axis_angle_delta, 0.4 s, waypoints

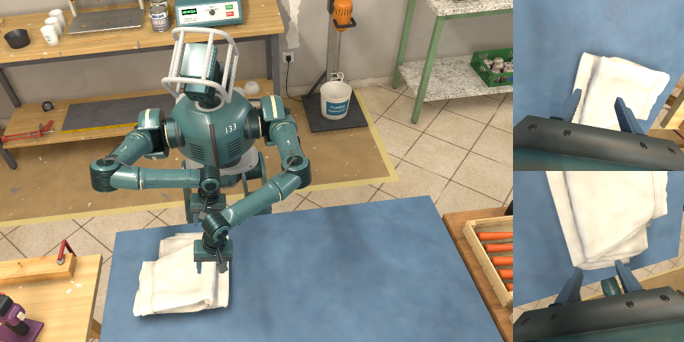R 349 -54 155, 1 -20 -98, 1 -98 20, 59. L 526 -44 151, 0 -19 -98, 1 -98 19, 60. Base. Camera 1245 93 1289, -70 3 -72, 10 99 -6

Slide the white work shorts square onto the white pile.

right position: 1.2 0.1 -3.2; rotation: 0.98 0.18 -0.01 0.7; gripper: 5.6
left position: 0.2 -0.7 -3.1; rotation: 0.66 0.75 0.01 0.5; gripper: 5.7
base: 0.0 0.0 0.0
